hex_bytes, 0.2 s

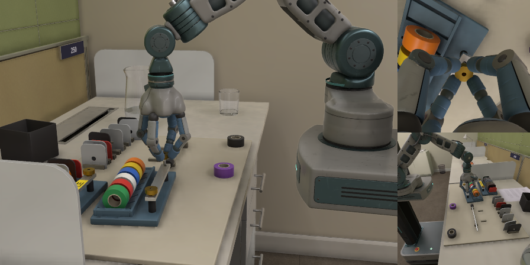R -87 379 1108, 1 100 -1, 93 -1 -37, 20, tips 0 -19 156, 19 0 156, 0 20 156, -19 0 157. Base. Camera 480, 0 29 96, 100 1 0

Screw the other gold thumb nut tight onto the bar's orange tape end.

8027FE828800800800F848007F280B7F2800800800800800800800800800800800
